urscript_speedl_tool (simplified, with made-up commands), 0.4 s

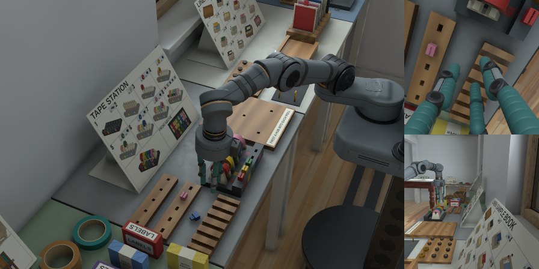R 18 1121 1041, -3 100 4, 76 0 65, 35. Base. Camera 1232, -1 67 74, 100 1 0

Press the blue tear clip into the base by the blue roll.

speedl(in_tool([-0.016, -0.099, 0.116, 0.36, -0.06, 0.32]), a=5)
rq_move(185)
set_base([0.000, 0.000, 0.000])
